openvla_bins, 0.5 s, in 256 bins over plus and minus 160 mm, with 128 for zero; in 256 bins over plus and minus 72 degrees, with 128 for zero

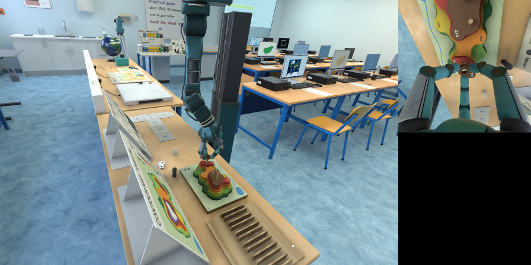R 37 100 850, -7 87 49, -98 -14 11, 21, tips 0 -20 151, 16 9 151, -15 9 151. Base. Camera 1407, 7 -87 -49

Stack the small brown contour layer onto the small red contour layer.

127 143 136 128 128 128 11 128 128 128 128 127 128 128 128 128 128 128 128
